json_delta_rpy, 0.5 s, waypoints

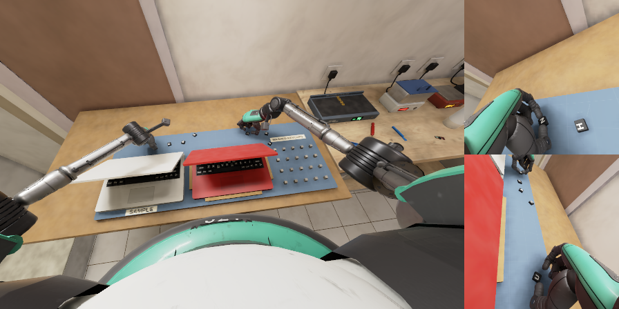R 555 -142 879, 0 -1 -100, 56 83 0, 14, tips 18 27 106, 17 68 108, 7 44 74, -10 40 67, -21 39 59. L 533 302 873, 1 0 -100, -86 -51 -1, 5, tips 18 -32 106, 19 -60 108, 6 -45 65, -10 -42 57, -22 -42 52. Base. Head -7 58. Camera 71 -7 1465, 53 -6 -85, -11 -99 0

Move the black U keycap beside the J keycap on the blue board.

{"right": {"position": {"x": 0.1, "y": -0.4, "z": -0.1}, "thumb": {"thumb_x": -0.1, "thumb_y": 0.6, "thumb_z": 0.0}, "index": {"index_x": 0.2, "index_y": 0.6, "index_z": -0.2}, "middle": {"middle_x": 0.0, "middle_y": -0.2, "middle_z": -0.7}, "ring": {"ring_x": -0.1, "ring_y": 0.2, "ring_z": -0.6}, "little": {"little_x": -0.6, "little_y": 0.7, "little_z": -0.9}}, "left": {"position": {"x": -0.1, "y": -0.2, "z": -13.3}, "rotation": {"roll": 0.2, "pitch": 0.0, "yaw": 0.0}, "grip": 0.01, "thumb": {"thumb_x": 0.1, "thumb_y": -3.7, "thumb_z": -1.7}, "index": {"index_x": 0.5, "index_y": 3.3, "index_z": -2.0}, "middle": {"middle_x": 0.0, "middle_y": 0.8, "middle_z": 0.6}, "ring": {"ring_x": -0.2, "ring_y": 0.5, "ring_z": 0.6}, "little": {"little_x": 0.3, "little_y": 0.0, "little_z": -0.1}}, "base": {"forward": -0.1, "left": 0.0, "turn_left": 0.0}, "head": {"pan": 0.1, "tilt": 0.0}}
